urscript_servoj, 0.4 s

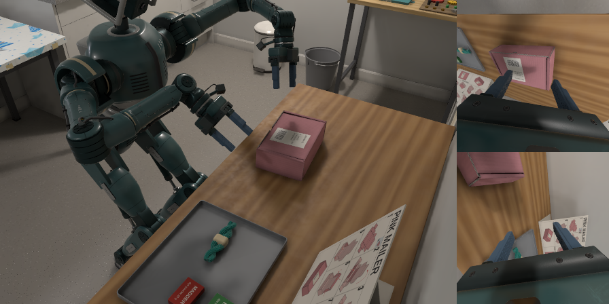R joints 96 41 -87 124 -137 82 -10, 520 -105 994, 82 8 -57, 57 6 82, 80. L joints 125 63 -115 104 113 -66 26, 491 248 987, 29 -37 -88, 24 92 -31, 80. Torso joints 293. Base. Camera 977 -895 1682, -41 66 -63, 85 53 0
servoj([1.6780, 0.7127, -1.5255, 2.1640, -2.3855, 1.4293, -0.1660]) # right
rq_move(70) # right
servoj([2.1802, 1.0926, -2.0072, 1.8193, 1.9797, -1.1457, 0.4529]) # left
rq_move(69) # left
set_torso([0.293])
set_base([0.000, 0.000, 0.0000])

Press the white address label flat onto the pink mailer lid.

halt
